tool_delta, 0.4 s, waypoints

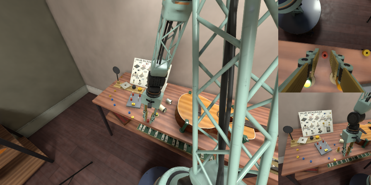R 70 620 387, -6 99 -12, -90 0 44, 32. Base. Head -5 42. Camera 653, 0 67 74, 100 0 0

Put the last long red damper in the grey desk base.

R500500500500500500468 B500500500
